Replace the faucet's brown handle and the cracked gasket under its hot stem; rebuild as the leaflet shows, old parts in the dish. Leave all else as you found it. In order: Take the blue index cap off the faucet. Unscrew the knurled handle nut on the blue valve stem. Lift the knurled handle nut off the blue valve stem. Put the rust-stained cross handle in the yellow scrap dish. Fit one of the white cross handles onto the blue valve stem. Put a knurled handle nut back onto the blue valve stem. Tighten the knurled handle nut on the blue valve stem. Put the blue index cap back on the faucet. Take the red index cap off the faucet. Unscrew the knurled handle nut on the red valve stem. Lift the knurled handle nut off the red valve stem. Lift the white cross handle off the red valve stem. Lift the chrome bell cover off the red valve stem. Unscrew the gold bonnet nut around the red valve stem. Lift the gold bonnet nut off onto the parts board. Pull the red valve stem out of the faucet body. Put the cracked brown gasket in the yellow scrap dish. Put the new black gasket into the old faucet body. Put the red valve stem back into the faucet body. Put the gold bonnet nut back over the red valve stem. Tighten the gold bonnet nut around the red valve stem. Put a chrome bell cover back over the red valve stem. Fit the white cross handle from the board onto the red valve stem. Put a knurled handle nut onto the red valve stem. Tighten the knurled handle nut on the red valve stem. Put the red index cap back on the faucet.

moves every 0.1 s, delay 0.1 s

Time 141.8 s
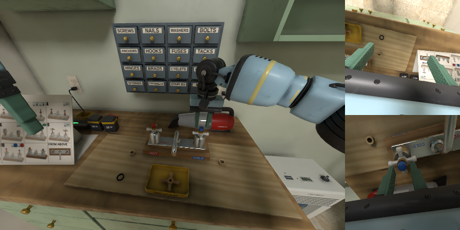C533 R534570345500600500401500513031e585526289 L425535296499600500401499513110e372501244 E507532

R531470476500500500540
R538479470500500500540
R541486468499500501540
R542490467499500500540e544495472
R542493466499500500532
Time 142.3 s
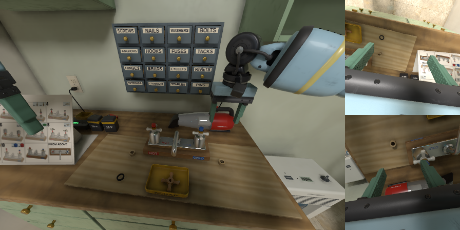C533 R550557332500600500401500513078e603521279 L425535297499600500401499513110e372501244 E507532

R542494465
R543496465
R543497466
R542499466
R541500467e531508461
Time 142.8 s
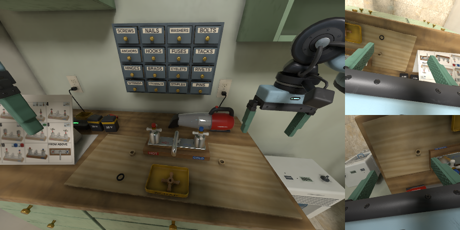C533 R573554313500600500401500513110e624522261 L425535297499600500401499513110e372501244 E507532

R534500473
R524500480
R513501490
hold
R500500500
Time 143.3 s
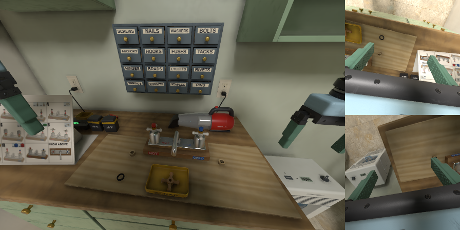C533 R588554300500600500401500513110e635526247 L425535297499600500401499513110e372501244 E507532

hold
hold
hold
L498500500500498500500
L494500500501497499500
L492501500501495498500
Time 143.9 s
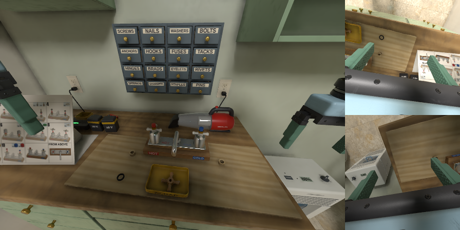C533 R588554300500600500401500513110e635526246 L424535297499600500401499512110e372501244 E507532

L490502500501494498500
L488502500501492498500e493509492
L486502500502491497500e492510490
L484503500502490496500e490514490
L483505501501489496500e489517491
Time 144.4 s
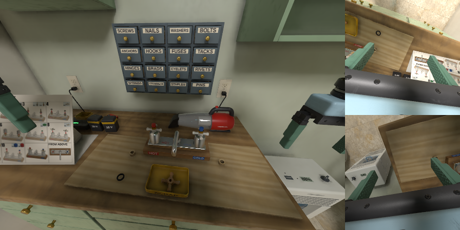C533 R588554300500600500401500513110e635526246 L419536297504600503400504499110e367506240 E507532

L483508501501488495500e489520492
L483508501501487495500e488523492
L484510501501487495500e489524495
L485512502500487494500e489527496
L487514504500487493500e490528499
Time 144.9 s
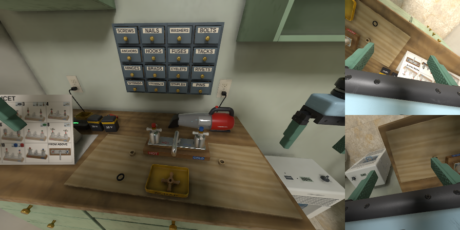C533 R588554300500600500401500513110e635526246 L409540297512599507404513476110e361518236 E507532

L489515505499487493500e491530502
L493516506499488494500e493530506
L497517509499489494500e494532509
L501517510498490494500e496531513
L505517512497492494500e498529517
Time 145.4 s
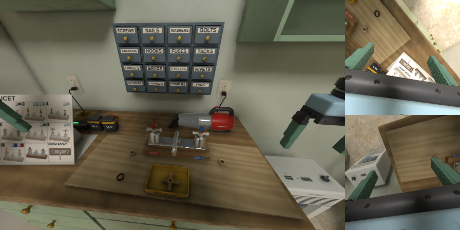C533 R588554300500600500401500513110e635526246 L404548300523597510414525455110e357534238 E507532

L510517515498494494500
Re499500500 L514516517498496495500e504526525
L519514518498499496500e506527533
L524512522498503496500e510521536
L528512523498506497500e512516536
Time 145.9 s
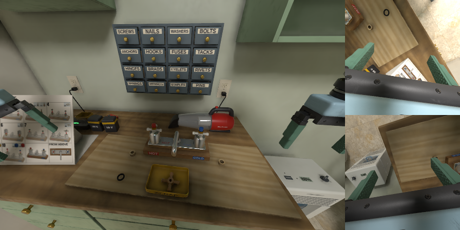C533 R588554300500600500401500513110e636527247 L410557309532594509422531445110e358549251 E507532

L531511523499509498500e515510537
L533509522500512499500e518506538
L534507521501514500500e520501537
L535507520501515502500e520496534
L534505519501515503500e521492532
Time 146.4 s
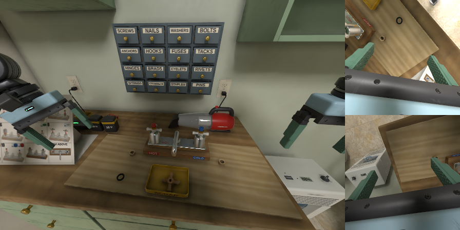C533 R588554300500600500401500513110e635527247 L427562320536593500415533460110e367554271 E507532

L533503517502514504500e522489530
L531503515502514505500e523487528
L529502513503513506500e523484525
L527501512503512507500e522482522
L524500511503511508500e523481520
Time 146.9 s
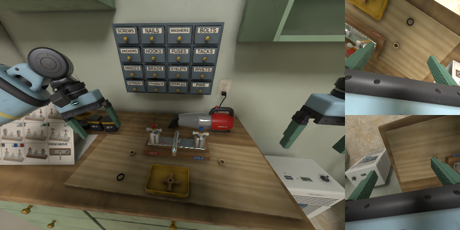C533 R588554300500600500401500513110e635527247 L443564329528596494405527483110e379547287 E507532

L521499510503510508500e522482517
L519498508504509507500e519481513
L515500507503507507500e516483510
L512498507503506507500e515483508
L510497507503506507500e515484507
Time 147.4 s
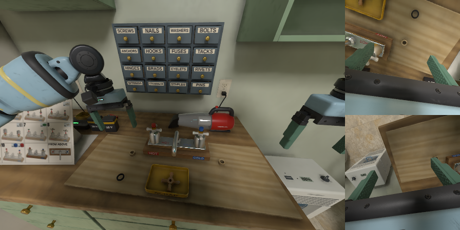C533 R588554300500600499401500513110e635527247 L455564334512599495401512504110e391537296 E507532

L508497505503505506500e512487505
L506498504502504505500e510490504
L505499504501502504500e508492503
L503499503501502503500e506494502
L502499501
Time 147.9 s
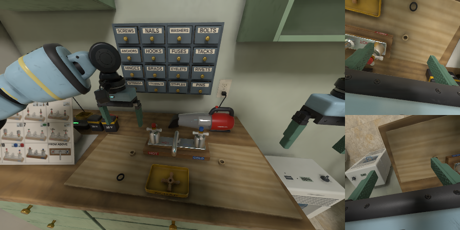C533 R588554300500600500401500513110e635527247 L459563337501600499401501512110e397531299 E507532

hold
hold
L507493505501500500460e507490502
Re500499499 L517487511501500500460e517481504
L529489518500500500460e530482509
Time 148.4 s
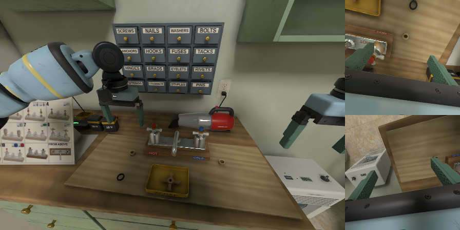C533 R588554300500600500401500513110e636526247 L460563338500600500401500513110e399529299 E507532

L536498522500500500460
L539502524501500500460
L536511523500500500468
L525516516
L514517509
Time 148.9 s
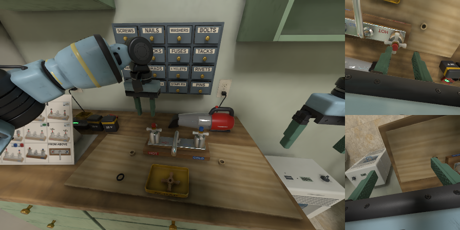C533 R588554300500600500401500513110e635526246 L479561349500600500401500513034e419524306 E507532

L505511504
L501504501
hold
L500500500501500500500
hold
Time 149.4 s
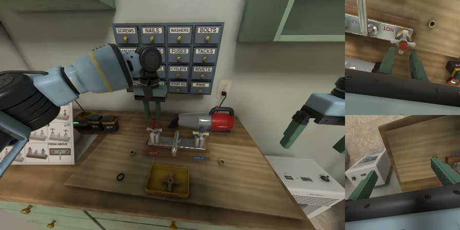C533 R588554300500600500401500513110e635526246 L483565352500600500401500513031e423527307 E507532

hold
L499513501
L498525502
L498523501499500500500
L499513501
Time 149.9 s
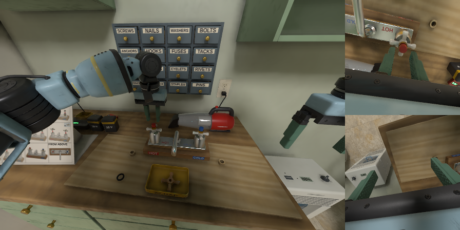C533 R588554300500600500401500513110e635526246 L482571352500600501401500513031e422529308 E507532

L500509500e499500500
L501508499e498500499
L500505500
hold
hold
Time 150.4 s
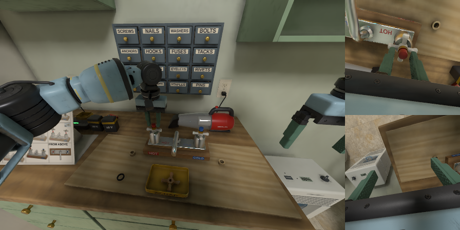C533 R588554300500600500401500513110e635526247 L483576353500600500401500513031e421531308 E507532

L500499500500500500469
hold
hold
hold
hold
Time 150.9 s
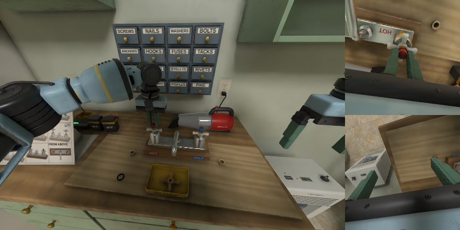C533 R588554300500600500401500513110e635526246 L482576353500600500401500513017e421532308 E507532

hold
L501491500
L500482498
L496474492
L490477483
L484493473
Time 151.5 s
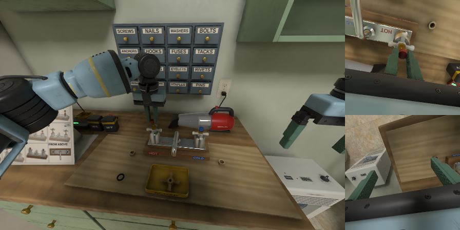C533 R588554300500600500401500513110e635526246 L481568350500600500401500513017e421529307 E507532

L481513467
L482530469e467512491
L485539474e472516492
L488545479e477521494
L491547484e484521496
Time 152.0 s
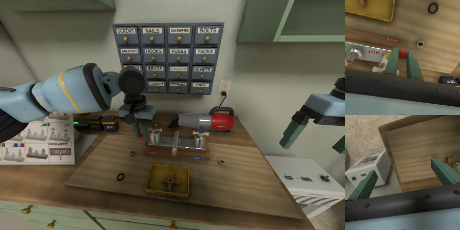C533 R588554300500600500401500513110e635527247 L472580335500600501401500513017e405533303 E507532

L494550489e489522498
L496546494e493521499
L498539496e496519500
L499528498e498513500
L500516499e499507500
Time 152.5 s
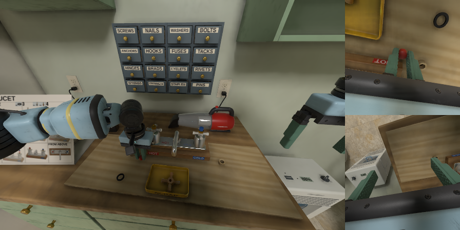C533 R588554300500600500401500513110e635526246 L470603330500600500401500513017e399543302 E507532

hold
hold
hold
L500504501
L499508501
L499509500
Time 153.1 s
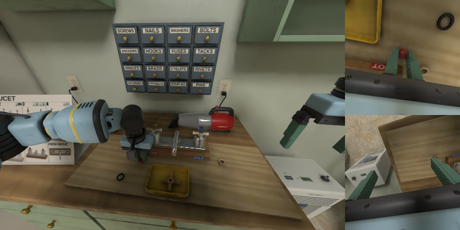C533 R588554300500600500401500513110e635526246 L470606330500600500401500513017e399545302 E507532

L500506500
L500503500
hold
hold
L500501500500500500514
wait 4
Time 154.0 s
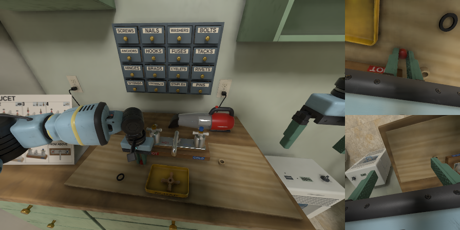C533 R588554300500600500401500513110e635526246 L470609330500600500401500513017e399547302 E507532

hold
hold
hold
L500497500
L500492500500501500503
L501484500500507500500
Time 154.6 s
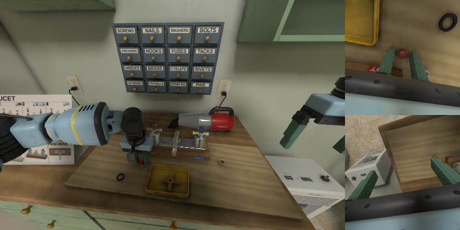C533 R588554300500600500401500513110e635526246 L470608330500600500401500513031e399547302 E507532

L501478501500515500500
L501473503500518500500
L502470504500518500500
L504468506500518500500e505484501
L505469508500518500500e508483502
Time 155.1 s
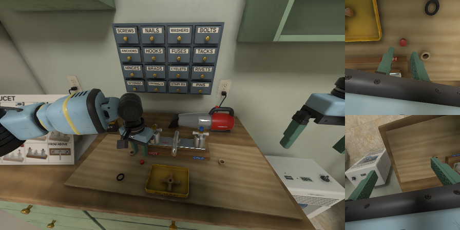C533 R588554300500600500401500513110e635526246 L470595332500600500409500540034e400542302 E507532

L507470511500518500500
L508472514499518501500
L509474517500518501500
L511476519500518500500
L512480521500518500500
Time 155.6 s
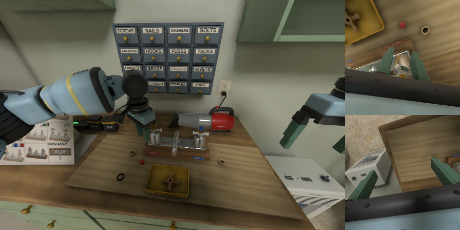C533 R588554300500600500401500513110e635526246 L475579339500600500428500569034e406534304 E507532

L513483523500518500500
L513489523500518500500
L512496522500518500500
L509503516501518501500
L506506509501517500500e508501502
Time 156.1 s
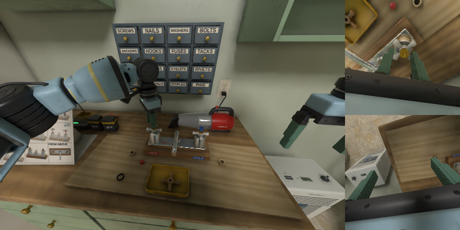C533 R588554300500600500401500513110e635526246 L481573351500600499455501589034e419532308 E507532

L503505504500511500500e503499500
hold
hold
hold
L499504500501508500500
L499508500500514500500
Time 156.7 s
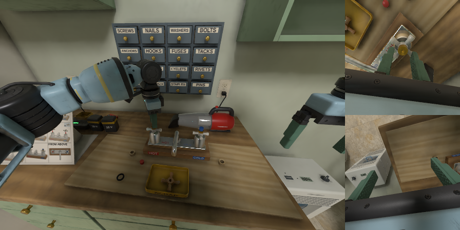C533 R588554300500600500401500513110e635526246 L482575352500600500467500594034e421532308 E507532

L499510500500510500500
L500509501500505500500
L500506500500508500500
L500502500500513500500
L500500500500510500500
